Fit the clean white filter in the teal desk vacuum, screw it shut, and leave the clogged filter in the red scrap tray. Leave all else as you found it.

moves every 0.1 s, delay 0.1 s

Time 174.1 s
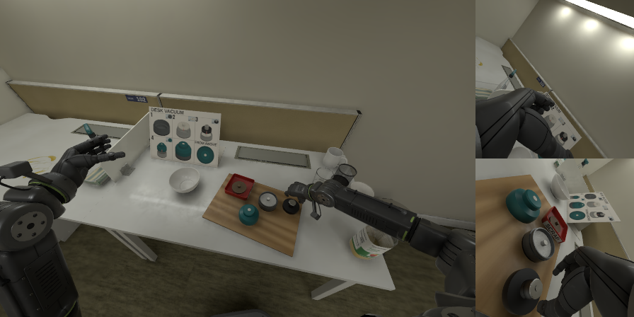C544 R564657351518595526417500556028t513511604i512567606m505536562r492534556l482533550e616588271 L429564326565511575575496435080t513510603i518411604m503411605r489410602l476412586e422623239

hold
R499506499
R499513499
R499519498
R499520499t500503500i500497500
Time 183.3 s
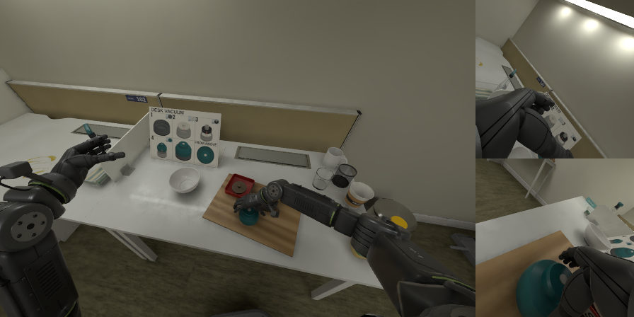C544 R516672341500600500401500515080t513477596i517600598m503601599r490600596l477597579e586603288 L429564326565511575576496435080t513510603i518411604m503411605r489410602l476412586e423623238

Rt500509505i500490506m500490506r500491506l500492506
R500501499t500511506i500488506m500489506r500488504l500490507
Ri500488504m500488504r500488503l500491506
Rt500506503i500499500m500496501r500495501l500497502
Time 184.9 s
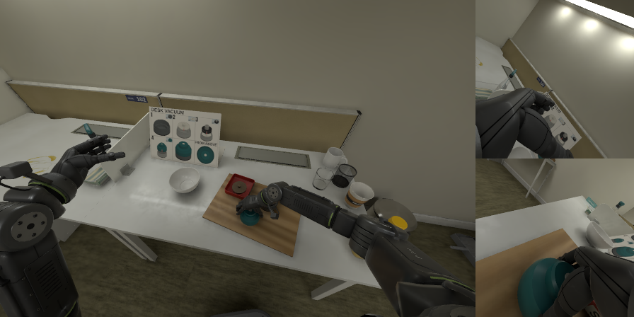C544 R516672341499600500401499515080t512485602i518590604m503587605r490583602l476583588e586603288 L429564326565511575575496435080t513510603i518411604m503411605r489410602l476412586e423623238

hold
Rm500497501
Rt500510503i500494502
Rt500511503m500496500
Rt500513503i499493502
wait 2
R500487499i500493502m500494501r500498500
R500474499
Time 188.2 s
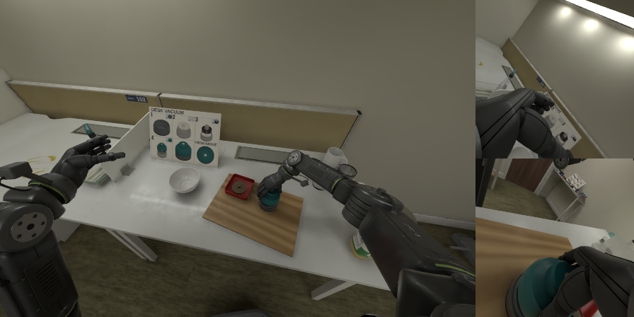C544 R539660356494600501405495469080t513487602i518589604m503587606r489583602l476583589e581591300 L429564326565511575575496435080t513510603i518411604m503411605r489410602l476412586e422623238

R500511498
R499505499
R498502500t499511503i499495502m501494500
R497500500499500498500
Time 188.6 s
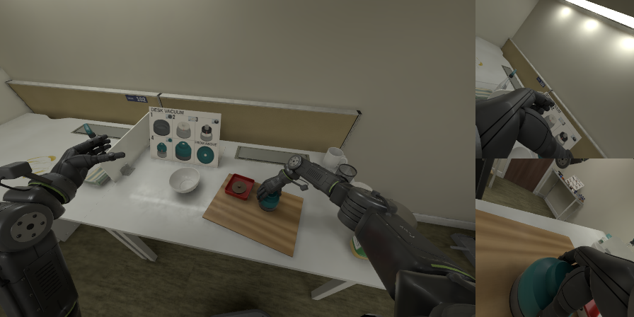C544 R539664356492600502405493469080t513487602i518589604m503587606r489583602l476583589e580592300 L429564326565511575575496435080t513510603i518411604m503411605r489410602l476412586e422623238

R497500500499500495500
R498502500498500494500
R499504499498500494500
R500504499
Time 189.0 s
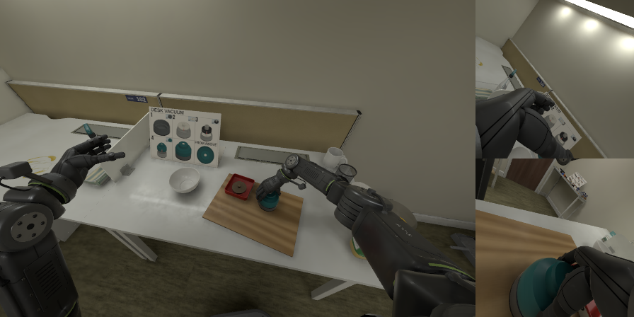C544 R539664357497600501405497469080t513486602i517589604m504586605r490582602l476583589e578592301 L429564326565511575575496435080t513510603i518411604m503411605r489410602l476412586e422623238

hold
hold
hold
R501504500500523499500t498515504i499492503m500495501r500498500
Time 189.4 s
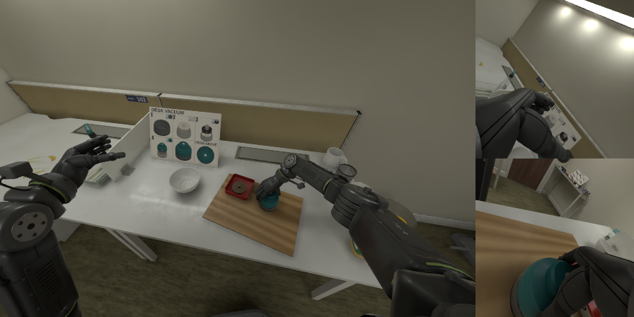C544 R539664357499600500405499469080t513486602i518589604m504586605r490582602l476583589e576592302 L429564326565511575575496435080t513510603i518411604m503411605r489410602l476412586e423623239

R501504499500546499500t499528505i499485504m500491501r500496501
R502504499500564499500t499539503i499480504m500488501
R502504498501568500500t499539503i498479504m500487501e553498470
R501504498501566501500t500538503m500486501r501495501e540496475
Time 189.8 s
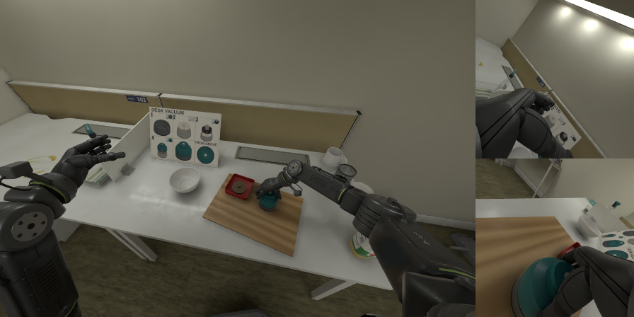C544 R539665358502600500404502526080t513489603i518589604m504587605r489582603l476583589e592593294 L429564327566511575575496434080t513510603i518411604m503411605r489410602l476412586e422623239

R499504497501562502500i498478504m500484500e525508474
R498504497500561502500e509527470
R499504497500565501500e493540468
R500504498501571500500e479545471
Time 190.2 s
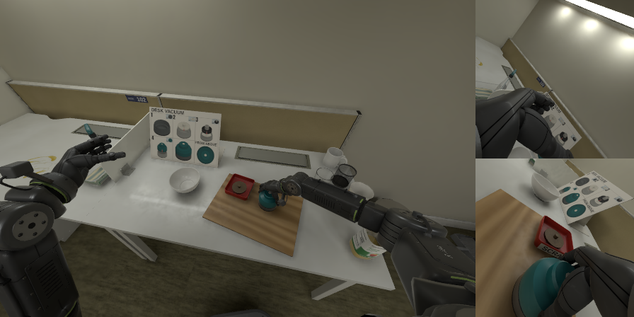C544 R538664357500600499443501582080t510489603i518588604m503587605r489583603l476583589e598598284 L429564327566511575575496435080t513510603i518411604m503411605r489410602l476412586e422623239

R501504499502574500500t504542502i499479504m500487500r501497500e465544479
R501503499502570500500t502525504i500487503m500492501r501498500e459538487
R501501498502555500500t500504501i500498501m500498500r500499500
R500499498501537499500t500499500i499500500m500500501r500500501l500501500
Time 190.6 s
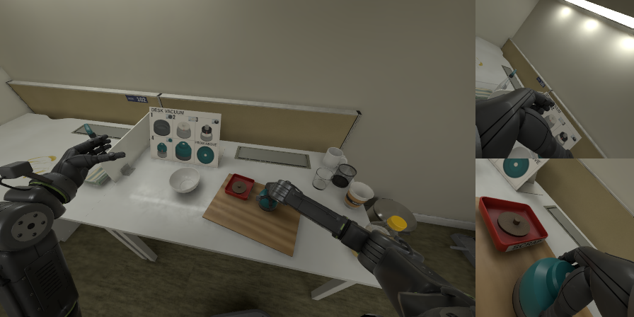C544 R539664357499600500516500599080t510488603i518590604m503588605r489584602l476583589e587610279 L429564327565511575576496435080t513510603i518411604m503411605r489410602l476412586e423623239

Rt500498499i499500499m500501500r500501500l500501499
R500499498500498499500i499500499m500501500r500502500l500502499
R501499498500471500500t501499500i500502499m500502499r500503500l500503498
R501500498500448500500t501494497i500508494m500507496r500510497l500510494
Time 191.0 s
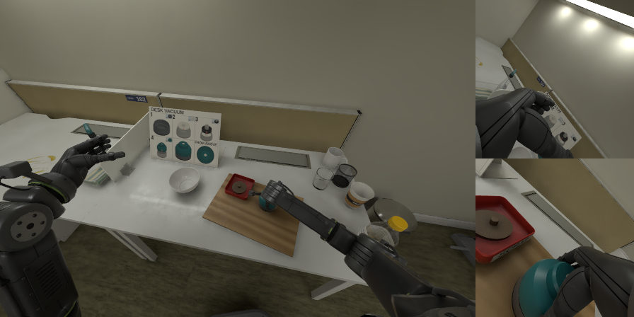C544 R539664357500600500527500596080t510486601i517591603m503589605r489585603l476583588e584612278 L429564326565511575575496435080t513510603i518411604m503411605r489410602l476412586e423623238

R501500498500433500500t506489493i501514489m500511493r501513494l500514490e542465509
R501499499500429501500t502492495i500514490m500509495r501511494
R502498500500432501500t504497498i500505497r501508496
R503497501500436502500t500501500i500498502r500504498
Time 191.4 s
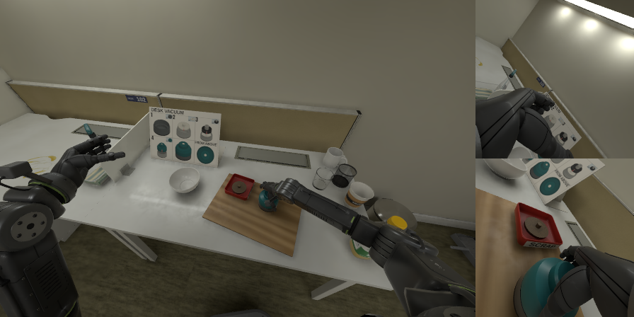C544 R538665356501600499448502585080t513476596i518605594m503600599r489599597l477596580e597600283 L429564326565511575575496435080t513510603i518411604m503411605r489410602l476412586e422623239

R503497502500438501500i500495504
R502497502501438502500t500501500
R500497502501434502500t499501500
R499497501500431503500i500498501m500499500r500498501l500499501
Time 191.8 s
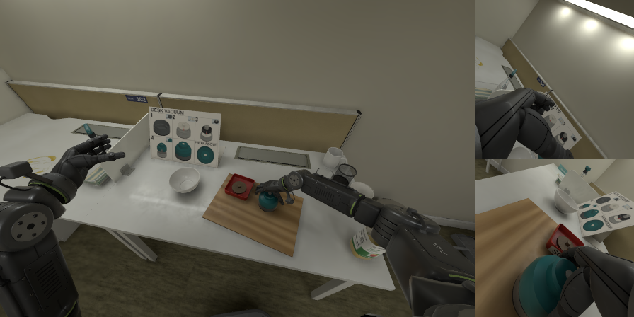C544 R539665357502600500405502531080t514478597i518600598m503600599r489601596l477596579e593594291 L429564326565511575576496435080t513510603i518411604m503411605r489410602l476412586e422623238

R497496499500438503500t499507503i500493504m500494504r500493504l500494504
R497496498499452502500t499512506i500488507m500488506r500487506l500490507
R498497498500470501500i500488506m500488505r500488505l500491506
R500498498500484500500t500507504i500488504m500489503r500489503l500496503
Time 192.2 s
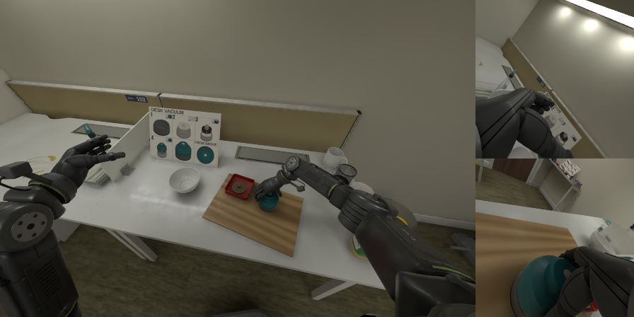C544 R539665357499600500404499472080t512487602i517591603m503590604r489590601l477588586e578593300 L429564326565511575576496435080t513510603i518411604m503411605r489410602l476412586e423623238

R501500498t500501500i500499500m500497501
R501501499500500499500t500502501l500498501
R501503499500517499500t500518504i500494502m500496500l500497502
R501502499500539499500t501532504i500484504m500491500
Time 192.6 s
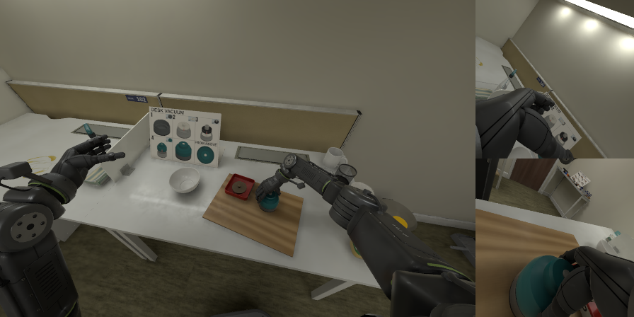C544 R539665357500600500404500471080t512487602i518590603m503587605r489584603l477585587e577593300 L429564326565511575575496435080t513510603i518411604m503411605r489410602l476412586e423623238

R501502498500558500500t502542502i499479504m500488500e557508467
R501502498500568500500t503540502i499478504m500488501
R499502497500570501500t504542501i498474505m500483500r500496500l500497502
R497502496501568502500e530510469
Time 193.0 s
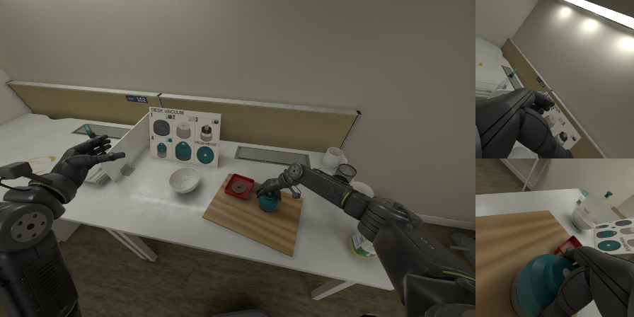C544 R539665358503600500404503529080t512491603i518590603m503587605r489583603l477584588e590595293 L429564326566511575575496434080t513510603i518411604m503411605r489410602l476412586e422623239

R496502497501566502500e512525467
R495503498502568502500m501484500r500496500
R496502499502571501500t504544501i500476504m501485500r501495500
R497502500502575500500
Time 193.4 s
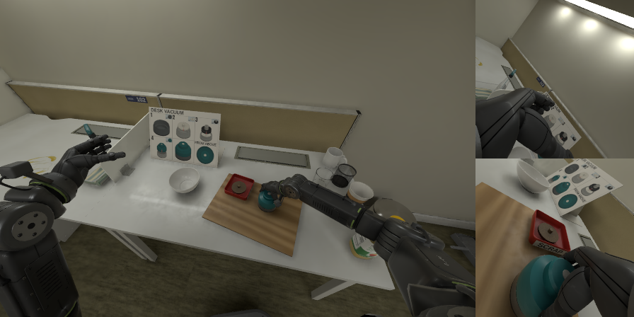C544 R538665357501600498458502591080t510489603i517589604m503586605r489580602l477581589e595603281 L429564327565511575575496435080t513510603i518411604m503411605r489410602l476412586e422623239

R499502501502571500500t502529504i500485504m501491501r500497500
R499500502502557500500t501506502i499497501m500498500r500499500
R500499501502539499500t501500500i499501499m500501500r500501500l500501500
Rt501500500i499501499m499502500r500503500l500501499
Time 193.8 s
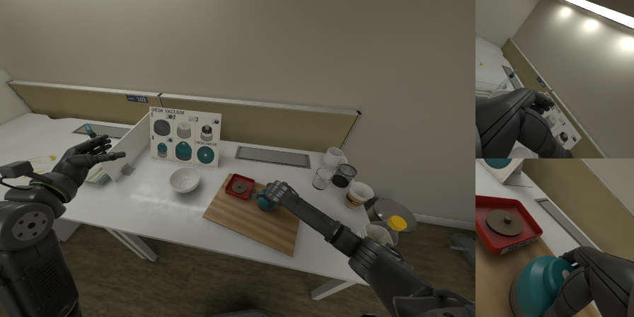C544 R539665357499600500520501598080t509486602i518590604m503586605r489579602l477581589e586612277 L429564327565511575575496435080t513510603i518411604m503411605r489410602l476412586e423623239

R501499499500501499500t501500500i499503498m500503500r500503500l500502499
R501499499500474500500t501499500i500503498m500503500r500504500l500503499e523488502
R500499499500450500500t501495498i500507496m500507497r500510499l499511494
R501499499500434500500t502491495i500511493m500512494r500517494l500514491
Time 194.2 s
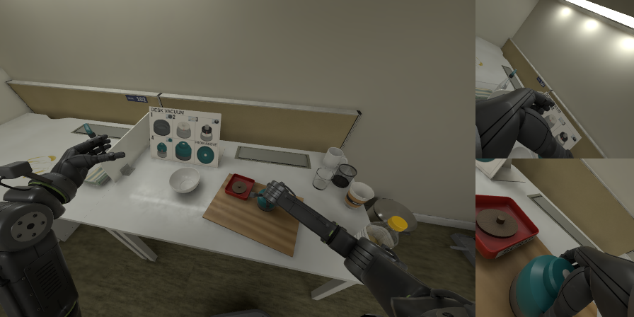C544 R539665357500600500516500599080t510485602i517593602m503589605r489584602l477583589e584613277 L429564326565511575575496435080t513510603i518411604m503411605r489410602l476412586e423623239

R501499498500429501500t501493495
R502498499500430502500t501496497i500504498m501506496r501509495
R503497500500433502500t500500499i500499501l500504497
R503497502501435502500
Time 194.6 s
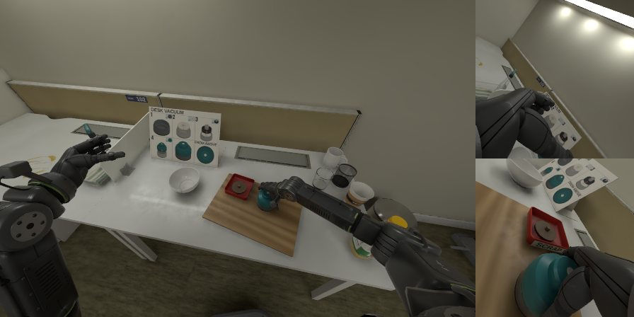C544 R538666356502600498434502575080t512478597i517602597m503600599r490600596l477596580e597599283 L429564326565511575575496435080t513510603i518411604m503411605r489410602l476412586e422623239

R502497502501435502500t501500500
R500497502501432502500t501500500
R498496501500430502500r500499501l500499501
R497496499500438503500t500507503m500494504r500493504l500494505
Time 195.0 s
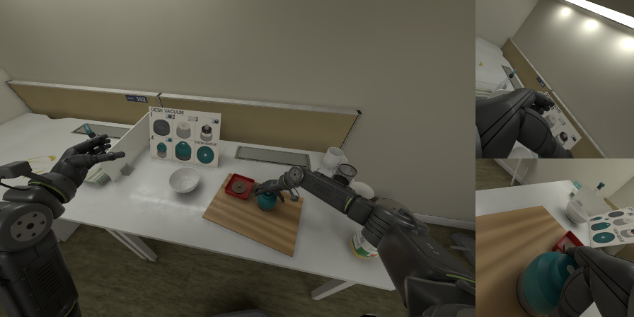C544 R539666357502600500401502510080t513478597i517601597m504600599r490601596l477597579e588596293 L429564326565511575576496435080t513510603i518411604m503411605r489410602l476412586e422623239

R497496499500454502500t500512506m500489506r500488506l500490508
R498497498500472501500t500511506m500489506r500488505
R500498498500485500500m500498501r500489503l500494504
R501500498499495500500t500504502m500504498r500497501l500498501
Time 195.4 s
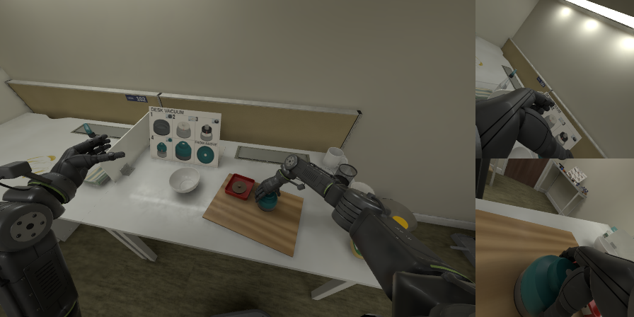C544 R539665357499600500405500468080t512489603i517601597m503592604r490587602l477586586e576594300 L429564326565511575576495435080t513510603i518411604m503411605r489410602l476412586e423623238

R501502498499500500500t500504501r500499500l500499501
R500502499500502500500t500508502i500495502m500496501r500504500l500503498
Rt501523504i500489505m500490503
Rt502537502i500483506m500486503
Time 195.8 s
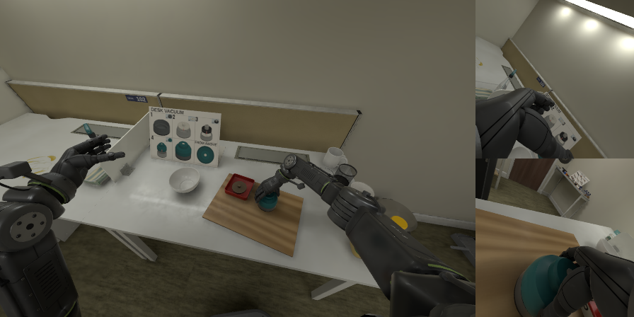C544 R539665357499600500405499469080t512494604i517596600m503593603r489590602l477588586e575594300 L429564326565511575575496435080t513510603i518411604m503411605r489410602l476412586e422623238

Rt501538500i500485504r500497501
Rm501486502
hold
Ri499485504m501484502
R499500498500507500500
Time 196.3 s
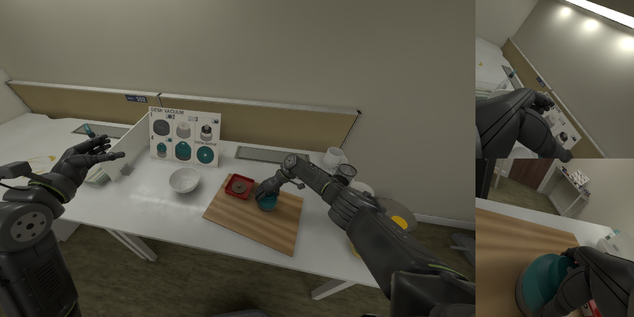C544 R539665357499600500405500469080t513497605i518595600m503594603r489590602l477589585e575594300 L429564326565511575575496435080t513510603i518411604m503411605r489410602l476412586e422623238

R499501498500528499500e531506483
R499501498500550499500
R501501498500566499500
R501502498500572501500
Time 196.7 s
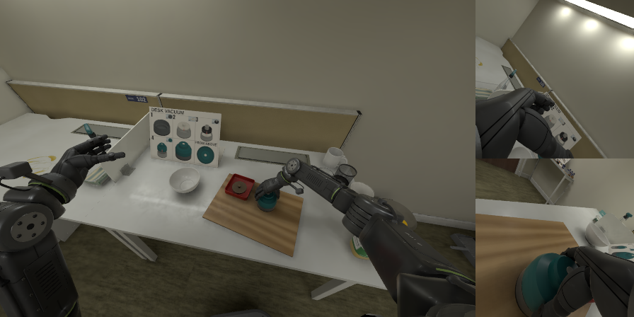C544 R539666357502600500400502501080t514498605i518596599m504594603r489590602l477589585e583595297 L429564326566511575575496434080t513510603i518411604m503411605r489410602l476412586e423623239

R499502498500572502500t499533499i498483504r501498500e535510467
R498502499501570502500e517522466
R497501500501570501500
R499501502502572501500t497533499r501501500
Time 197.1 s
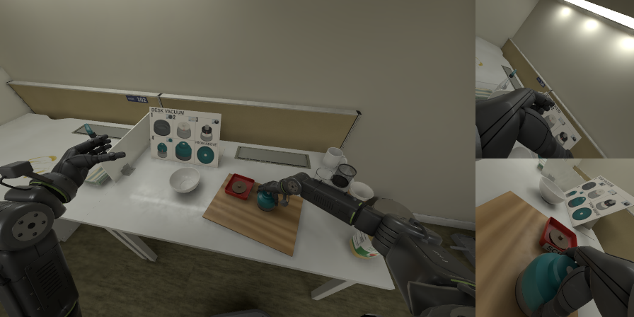C544 R539666357501600498431502572080t514497605i519595599m504594603r489589602l477589585e597598286 L429564327566511575575496435080t513510603i518411604m503411605r489410602l476412586e422623239

R500501503502574500500
R502501503502573500500t498525501i498488504m500488502
R503499501502560499500t500508501i499496501m500496501r500499500
R503498500502543499500t502499500i500500499m500500499
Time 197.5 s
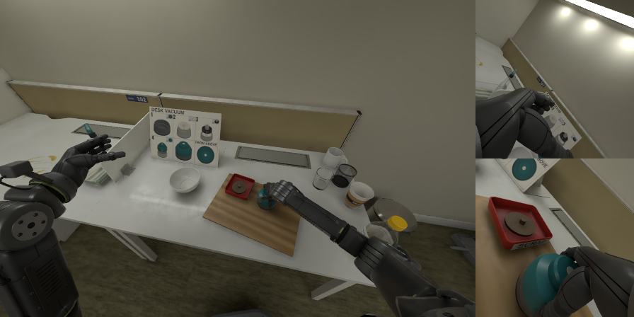C544 R538666357499600499504501600080t512497605i519596599m503595603r490591602l477589585e589611277 L429564327565511575575495435080t513510603i518411604m503411605r489410602l476412586e423623239

R502497498501524499500t502498500i500501499m500501499r499500500l500502499
R501497499501506500500t502499500i500502499m500501499r500502499l500503498
R500498499500480500500t501499500i500503499m500502499r500503499l500503498
R499499499500454500500t500496499i500507496m500505497r500507496l500504497
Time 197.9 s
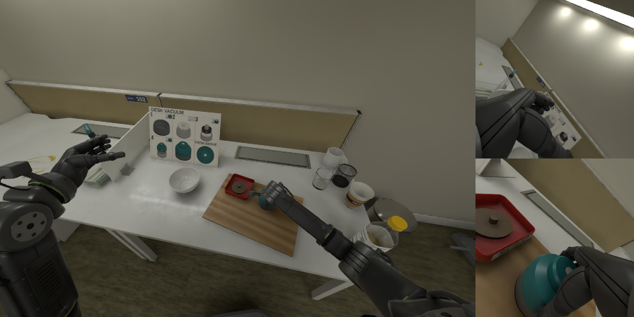C544 R539665357500600500529500596080t513494604i519597598m503596602r489592601l477591584e581615275 L429564326565511575575496435080t513510603i518411604m503411605r489410602l476412586e422623239

R499499499500436500500t500486494i499510494m500507495r500508495l500504497
R499499498500429501500t499486493m500504497r500507495l500504497
R500499498500429501500t498490494i499503498m500501499l500504497
R500498499500431501500i500499501m500499501e518459531
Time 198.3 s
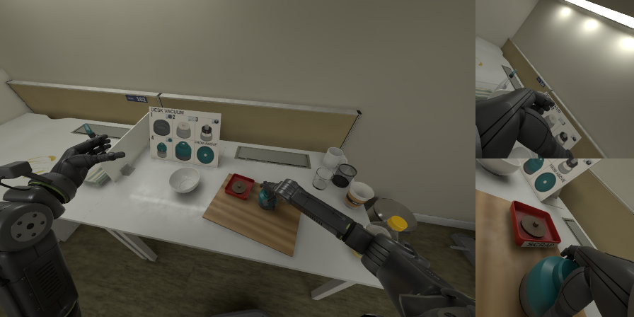C544 R538666356501600499453502588080t513480598i518607592m503602598r489600596l477596580e594605279 L429564326565511575575496435080t513510603i518411604m503411605r489410602l476412586e422623239

R501497501501433501500t500498499i500497502
R501497502501434502500i500496503
R499497501500432503500i500496503
R497497500500429503500i500498502m500499501l500499501e450490540
